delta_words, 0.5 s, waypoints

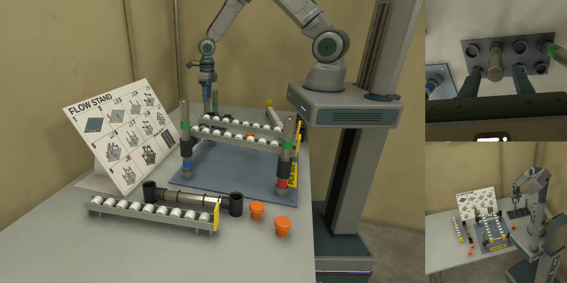R -27 326 1167, 0 100 0, 30 0 95, 50. Base. Camera 1227, 0 43 90, 100 0 0

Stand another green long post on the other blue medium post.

R left 1 down 24 tipaway 0 B500500500
